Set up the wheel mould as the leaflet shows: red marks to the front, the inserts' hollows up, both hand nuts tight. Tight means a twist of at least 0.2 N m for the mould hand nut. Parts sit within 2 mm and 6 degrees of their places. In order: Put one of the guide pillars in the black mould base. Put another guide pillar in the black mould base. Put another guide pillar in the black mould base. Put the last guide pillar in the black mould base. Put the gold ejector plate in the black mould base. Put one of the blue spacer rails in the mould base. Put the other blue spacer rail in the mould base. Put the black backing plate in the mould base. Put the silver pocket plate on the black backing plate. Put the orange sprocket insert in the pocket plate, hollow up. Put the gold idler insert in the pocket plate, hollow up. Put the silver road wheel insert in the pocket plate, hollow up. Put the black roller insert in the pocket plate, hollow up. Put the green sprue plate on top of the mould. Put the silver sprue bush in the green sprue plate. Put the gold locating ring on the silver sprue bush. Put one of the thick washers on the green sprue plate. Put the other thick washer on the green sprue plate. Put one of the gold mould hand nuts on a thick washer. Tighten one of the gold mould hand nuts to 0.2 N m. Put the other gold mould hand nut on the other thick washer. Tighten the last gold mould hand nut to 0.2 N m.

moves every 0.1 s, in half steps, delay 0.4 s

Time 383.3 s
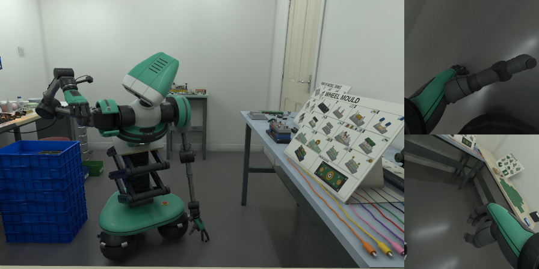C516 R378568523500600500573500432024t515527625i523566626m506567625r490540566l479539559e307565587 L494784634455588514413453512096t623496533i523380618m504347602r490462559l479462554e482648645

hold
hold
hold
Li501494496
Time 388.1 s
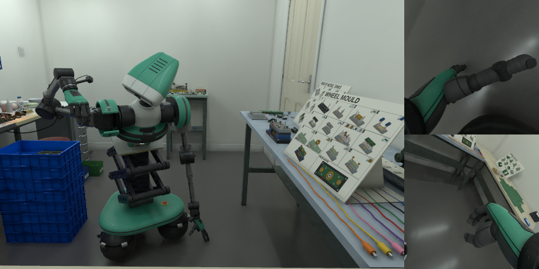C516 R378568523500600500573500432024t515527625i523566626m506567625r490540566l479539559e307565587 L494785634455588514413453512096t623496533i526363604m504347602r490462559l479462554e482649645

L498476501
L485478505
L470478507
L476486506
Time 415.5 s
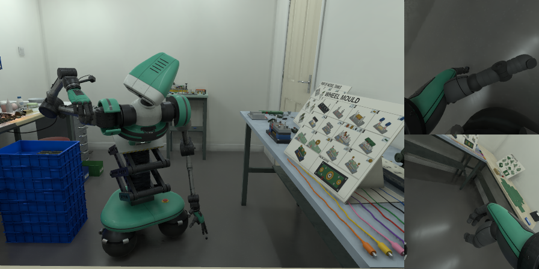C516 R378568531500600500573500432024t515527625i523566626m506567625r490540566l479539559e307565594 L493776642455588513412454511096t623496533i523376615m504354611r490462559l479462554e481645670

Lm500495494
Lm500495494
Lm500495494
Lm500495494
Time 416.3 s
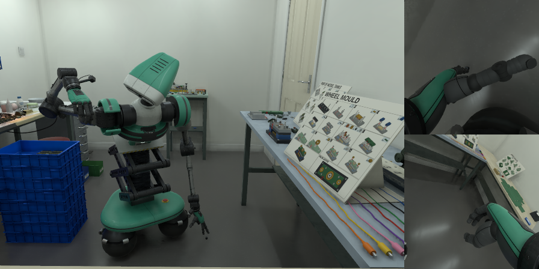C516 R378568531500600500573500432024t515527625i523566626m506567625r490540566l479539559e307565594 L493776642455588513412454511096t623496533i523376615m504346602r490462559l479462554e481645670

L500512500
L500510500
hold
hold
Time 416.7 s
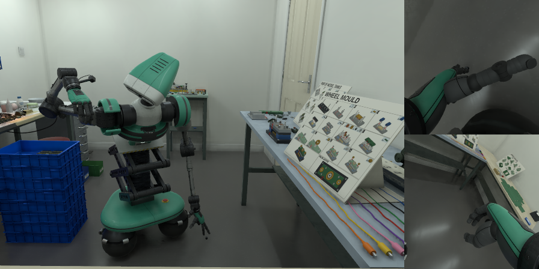C516 R378568531500600500573500432024t515527625i523566626m506567625r490540566l479539559e307565594 L494778642455588513412454511096t623496533i523376615m504344599r490462559l479462554e481646667

hold
hold
hold
hold
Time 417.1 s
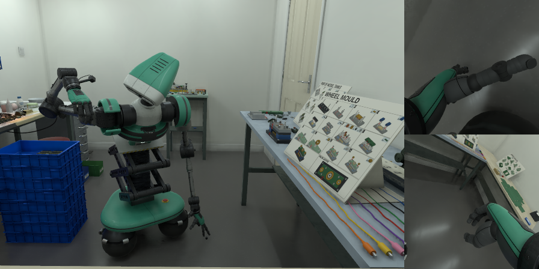C516 R378568531500600500573500432024t515527625i523566626m506567625r490540566l479539559e307565594 L494780642455588513412454511096t623496533i523376615m504344599r490462559l479462554e481647665

hold
Lt500497502i500499499
Lt499476512i501494496r500502505l500501501
Lt486443527i502488490m500502502r499496535l500502517
Lt460420534i503486488r494455561l493482544
Lt435424528i503486486m500502502r492398537l483437543
Lt445452516i502492491r493402507l479417515
Lt466479506i501495494r498441482l486434488
Li500499498r500484488l498474485
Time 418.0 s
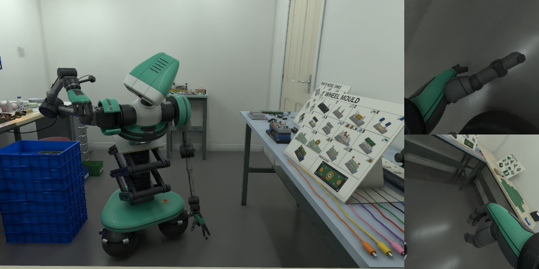C516 R378568531500600500573500432024t515527625i523566626m506567625r490540566l479539559e307565594 L494780642455588513412454511088t619459552i525368609m504345601r491465581l479465564e481647665

Lt494498501r500491491l501493494
Lt523513497i498506507l504503504
Lt527515496i498504505
Lt528518495i498505506l503506506
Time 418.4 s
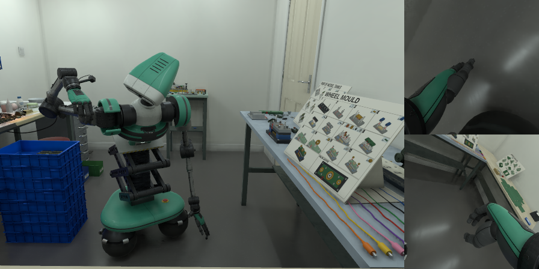C516 R378568531500600500573500432024t515527625i523566626m506567625r490540566l479539559e307565594 L494780642455588513412454511031t560397574i527356597m504346602r483363605l459383591e481647665

Lt526522493i499507507
Lt521520493i499507507
Lt516517494i499509508
Lt515520492i499508506
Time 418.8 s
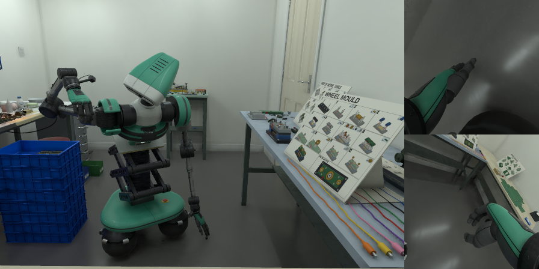C516 R378568531500600500573500432024t515527625i523566626m506567625r490540566l479539559e307565594 L494780642455588513412454511040t579408572i525361602m504346602r483356598l463384593e481647665

Lt514523490
Lt513524490
Lt510525489
Lt508526488
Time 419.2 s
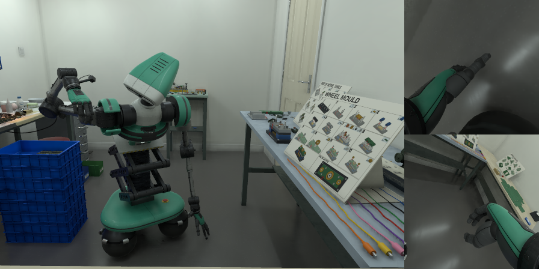C516 R378568531500600500573500432024t515527625i523566626m506567625r490540566l479539559e307565594 L494780642455588513412454511057t603430564i524370610m504346602r483355598l464386595e481647665

Lt506526487
Lt503526487
L501502502t501524488
L499506503
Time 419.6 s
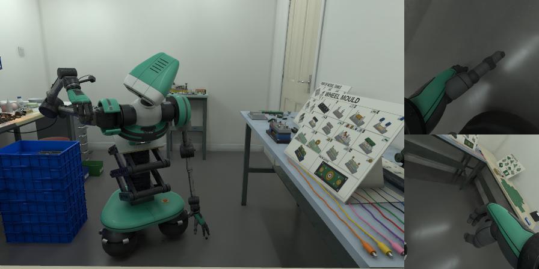C516 R378568531500600500573500432024t515527625i523566626m506567625r490540566l479539559e307565594 L494780642455588513412454511084t619459552i524374613m504346602r483355598l464386595e481647665

L498510501
L500514500
L501514502
L500514500
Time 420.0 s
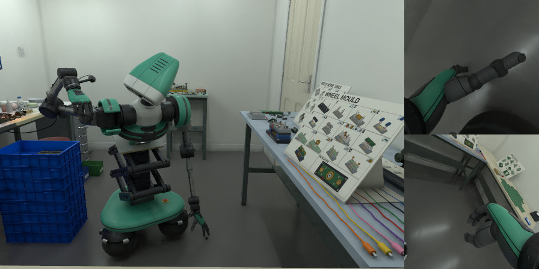C516 R378568531500600500573500432024t515527625i523566626m506567625r490540566l479539559e307565594 L494780642455588513412454511096t623490536i524374613m504346602r483355598l464386595e481647664

L500510500
L497506499
L497504499
L499504498
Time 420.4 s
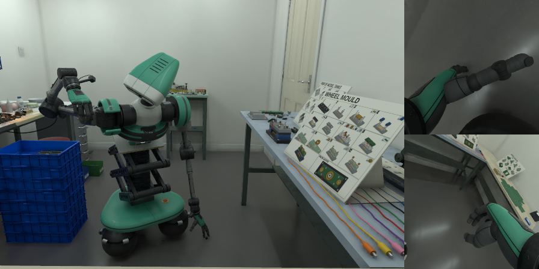C516 R378568531500600500573500432024t515527625i523566626m506567625r490540566l479539559e307565594 L494783642455588513412454511096t623493535i524374613m504346602r483355598l464386595e481648657

hold
hold
hold
hold
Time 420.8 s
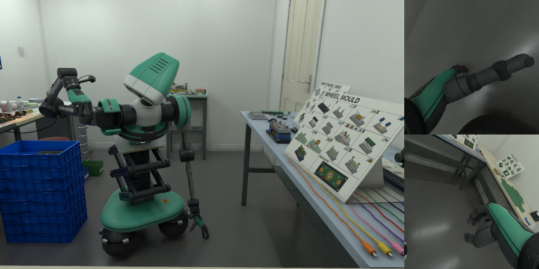C516 R378568531500600500573500432024t515527625i523566626m506567625r490540566l479539559e307565594 L494785642455588513412454511096t623493535i524374613m504346602r483355598l464386595e481649652

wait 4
Li500501501
hold
hold
Lt500502499i501498498
Li501498499
Li501497498
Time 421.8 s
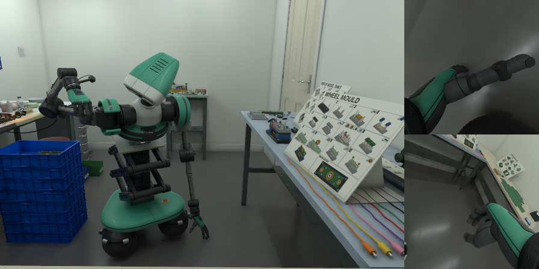C516 R378568531500600500573500432024t515527625i523566626m506567625r490540566l479539559e307565594 L494785642455588513412454511096t623494535i524374614m504346602r483355598l464386595e481649651

Li501496497
Li500498498
Li500498498
Li500497498
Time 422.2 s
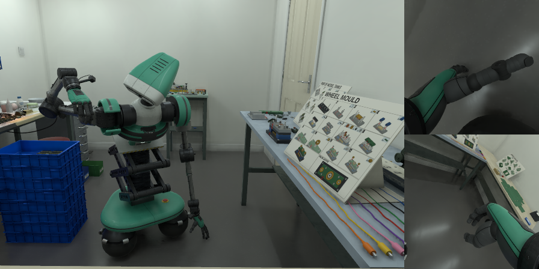C516 R378568531500600500573500432024t515527625i523566626m506567625r490540566l479539559e307565594 L494785642455588513412454511096t623491536i524372612m504346602r483355598l464386595e481649651

Li500496497
hold
Li500498498
hold
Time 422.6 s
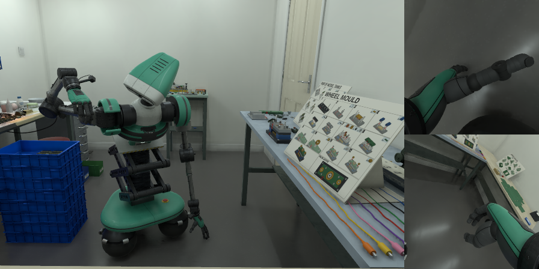C516 R378568531500600500573500432024t515527625i523566626m506567625r490540566l479539559e307565594 L494785642455588513412454511096t623493535i525369610m504346602r483355598l464386595e481649651

Li500498498
hold
hold
Li500498498
hold
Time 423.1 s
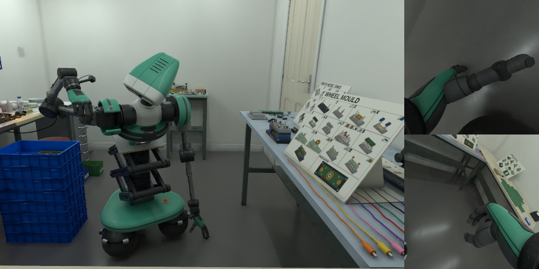C516 R378568531500600500573500432024t515527625i523566626m506567625r490540566l479539559e307565594 L494785642455588513412454511096t623494535i525368609m504346602r483355598l464386595e481649651

Li500498498
Li500498498
hold
L500498500i500498498
Li500498498
L501498502
Li501498498
Li501498498
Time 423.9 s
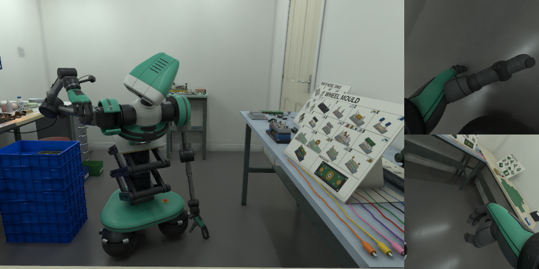C516 R378568531500600500573500432024t515527625i523566626m506567625r490540566l479539559e307565594 L494785642455588513412454511096t623494535i524370610m504346602r483355598l464386595e481649652

hold
Li500498498m500503504
Li500498498
Lm500502502
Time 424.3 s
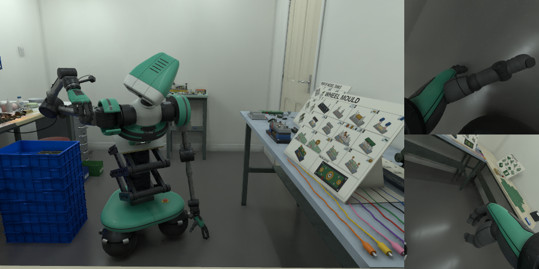C516 R378568531500600500573500432024t515527625i523566626m506567625r490540566l479539559e307565594 L494785642455588513412454511096t623494534i525372612m504346602r483355598l464386595e481649653

Li500498498m500499499
Li500498498m500499498
Lm501500500
Li500498499m500500499
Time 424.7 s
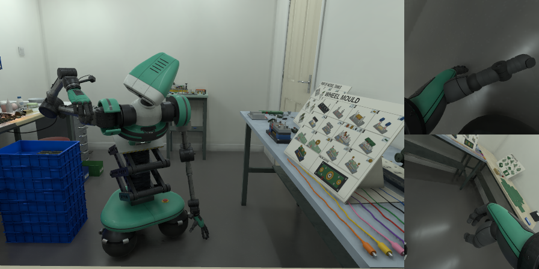C516 R378568531500600500573500432024t515527625i523566626m506567625r490540566l479539559e307565594 L494785642455588513412454511096t623495534i524373613m504349605r483355598l464386595e481649653

Lm500502502
hold
Li500498499m500503503
hold
Li500498498
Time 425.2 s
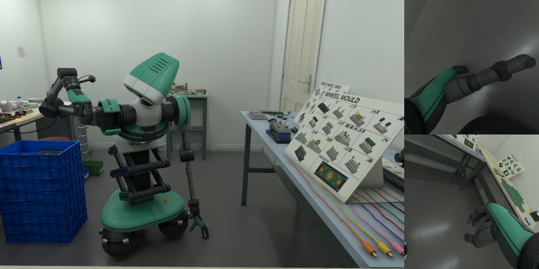C516 R378568531500600500573500432024t515527625i523566626m506567625r490540566l479539559e307565594 L494785642455588513412454511096t623495534i524373613m504349604r483355598l464386595e481649653

hold
L500498500i501495496
L500494500
L500490500
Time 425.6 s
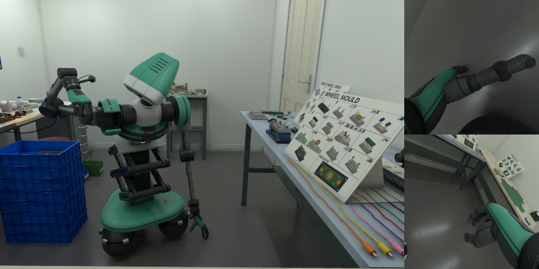C516 R378568531500600500573500432024t515527625i523566626m506567625r490540566l479539559e307565594 L494785642455588513412454511096t623495534i524373613m504351607r483355598l464386595e481649653

L502488499i500495495
L500486500i500495495
Li500495495
L501496502i500495495
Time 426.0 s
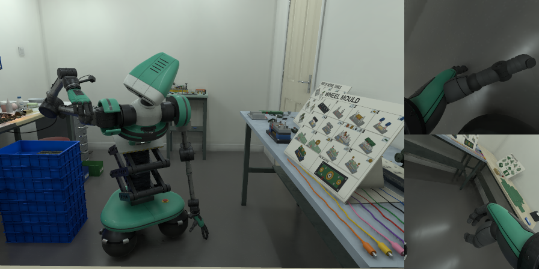C516 R378568531500600500573500432024t515527625i523566626m506567625r490540566l479539559e307565594 L494784642455588513412454511096t623495534i525370610m504351607r483355598l464386595e481648657

Li501495495
Li501495495
Li499504503m500495495
Li498509507
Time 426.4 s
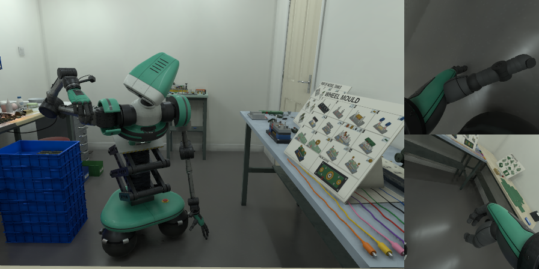C516 R378568531500600500573500432024t515527625i523566626m506567625r490540566l479539559e307565594 L494782642455588513412454511096t623495534i525368609m504351607r483355598l464386595e481647661

hold
hold
hold
hold
hold
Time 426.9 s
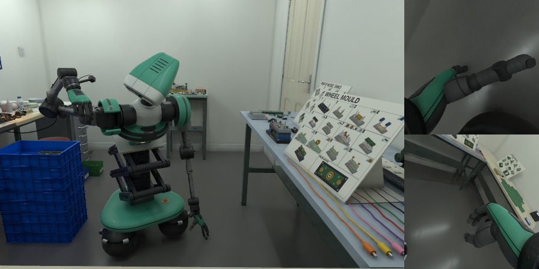C516 R378568531500600500573500432024t515527625i523566626m506567625r490540566l479539559e307565594 L494782642455588513412454511096t623495534i524375614m504347603r483355598l464386595e481647661

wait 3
Li501494496
hold
hold
Li501496496
hold
Li500497497
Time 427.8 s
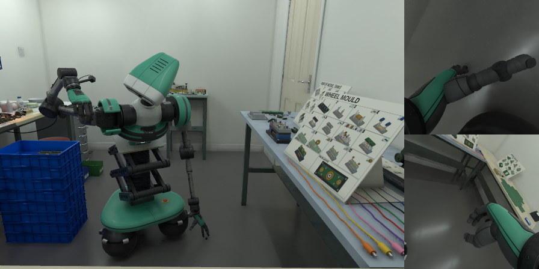C516 R378568531500600500573500432024t515527625i523566626m506567625r490540566l479539559e307565594 L494782642455588513412454511096t623495534i524372613m504347602r483355598l464386595e481647661

Li500496496
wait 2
L500500496504500498500i500498498
L500500491508500499500
L501500488508500499500
L503502492508500499500i500498498
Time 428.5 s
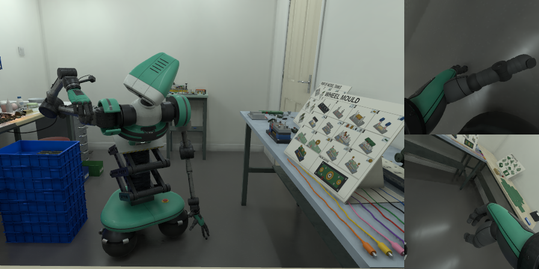C516 R378568531500600500573500432024t515527625i523566626m506567625r490540566l479539559e307565594 L494782642455588513412454511096t623495534i524371611m504347602r483355598l464386595e481647661

L501504493508500499500i500498498
L499504494506500499500
L499508498i501498499
L501510502
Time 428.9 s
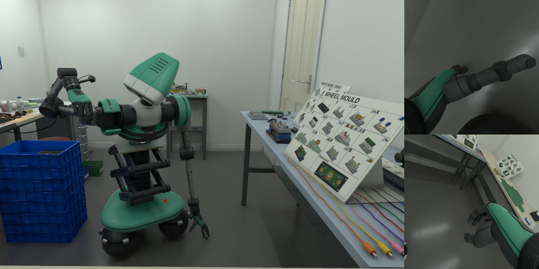C516 R378568531500600500573500432024t515527625i523566626m506567625r490540566l479539559e307565594 L494782641456588518412454509096t623495534i524372612m504347602r483355598l464386595e481648658

L500508500
L500504500i500498498
L503502501
L503502501i500498498
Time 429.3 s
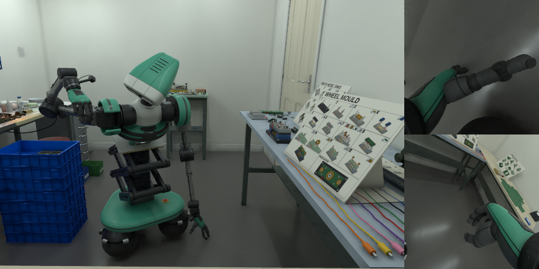C516 R378568531500600500573500432024t515527625i523566626m506567625r490540566l479539559e307565594 L494784640456587521412454507096t623495534i524372612m504347602r483355598l464386595e481649651

Li500498498
Li500499499
Li500500501
Li500501501
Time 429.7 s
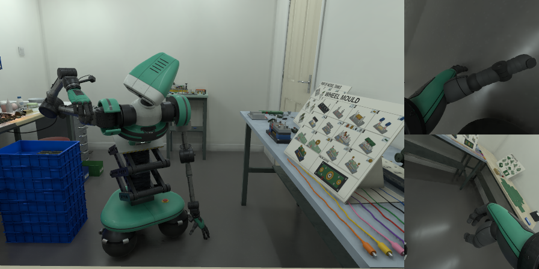C516 R378568531500600500573500432024t515527625i523566626m506567625r490540566l479539559e307565594 L495785640456587521411454507096t623495534i524370610m504347602r483355598l464386595e482649647

Li500500501
Li500499499
Li500499499
hold
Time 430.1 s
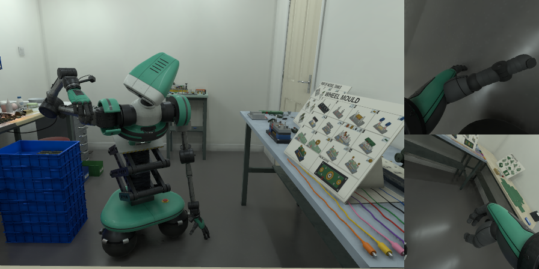C516 R378568531500600500573500432024t515527625i523566626m506567625r490540566l479539559e307565594 L495785640456587521411454507096t623495534i525369610m504347602r483355598l464386595e482649647

hold
Lm500503503
hold
Lm500503503
Lm500503503
hold
Li500500501m500503502
Li499502502m501503502
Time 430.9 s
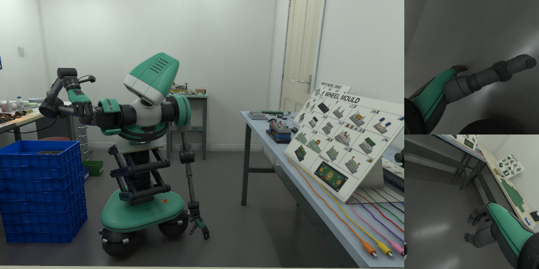C516 R378568531500600500573500432024t515527625i523566626m506567625r490540566l479539559e307565594 L495785640456587521411454507096t623495534i525369609m504349604r483355598l464386595e482649647

Lm501503503
Li498500500m502502502
Li498498498m502502502
Lm502501501
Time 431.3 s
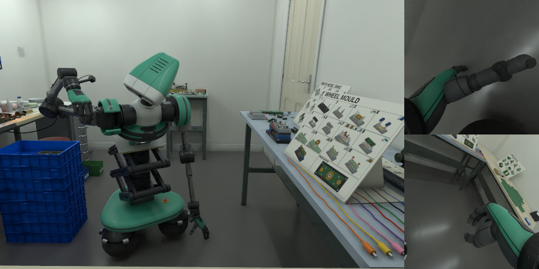C516 R378568531500600500573500432024t515527625i523566626m506567625r490540566l479539559e307565594 L495785640456587521411454507096t623495534i525369610m504352607r483355598l464386595e482649647

Lm502501502
Li499496497
L500498500i499496497m503501501
Li499496497m503500500
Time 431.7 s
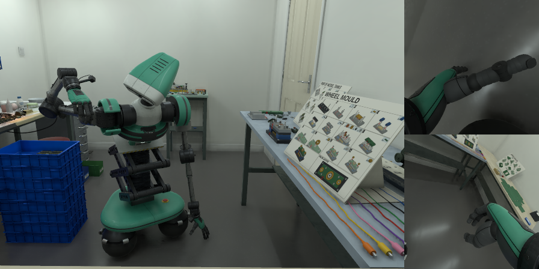C516 R378568531500600500573500432024t515527625i523566626m506567625r490540566l479539559e307565594 L495785640456587521411454507096t623495534i524371611m504353608r483355598l464386595e482649647

L500496500i499498498m503498498
L500494500m502498498
L500492500i500498498m501498498
L501490502i500501501m498498498
